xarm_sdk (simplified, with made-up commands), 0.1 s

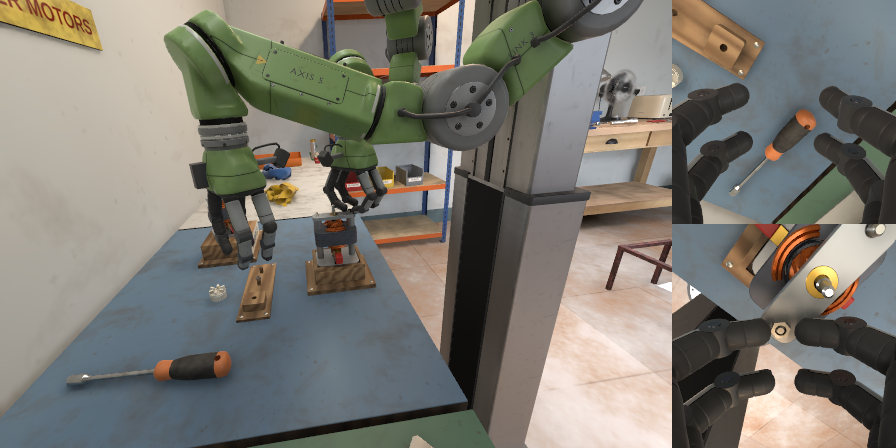R 217 0 961, 0 0 -100, 69 -72 0, 13, tips 19 -15 130, 18 14 130, -18 14 130, -18 -14 131. L 411 174 981, 0 0 -100, -54 84 0, 45, tips 18 30 146, 18 -31 147, -18 -30 146, -18 30 147. Base. Camera 311 593 1174, -8 -93 -37, -99 11 -6
right.set_servo_cartesian([217.1, -0.4, 961.3, -179.8, 0.1, 43.6])
right.set_gripper_position(87)
right.move_thumb(18.7, -14.6, 130.4)
right.move_index(18.4, 14.3, 130.4)
right.move_middle(-18.4, 14.2, 130.4)
right.move_ring(-18.4, -14.0, 130.6)
left.set_servo_cartesian([411.1, 174.2, 980.7, -179.8, -0.1, -147.1])
left.set_gripper_position(301)
left.move_thumb(18.0, 30.1, 146.3)
left.move_index(18.4, -30.6, 146.9)
left.move_middle(-18.4, -30.1, 146.5)
left.move_ring(-18.4, 30.1, 146.5)
base.move(0.0, 0.0, 0.0)

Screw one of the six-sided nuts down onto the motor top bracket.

right.set_servo_cartesian([220.8, -3.4, 962.0, -179.8, 0.1, 60.1])
right.set_gripper_position(0)
right.move_thumb(18.7, -7.6, 127.4)
right.move_index(18.4, 4.3, 125.4)
right.move_middle(-18.4, 5.2, 125.4)
right.move_ring(-18.4, -4.1, 125.6)
left.set_servo_cartesian([411.1, 174.3, 980.7, -179.8, -0.1, -147.1])
left.set_gripper_position(300)
left.move_thumb(18.0, 29.3, 146.7)
left.move_index(18.4, -29.9, 146.8)
left.move_middle(-18.4, -29.4, 146.8)
left.move_ring(-18.4, 30.2, 146.5)
base.move(0.1, 0.0, 0.0)
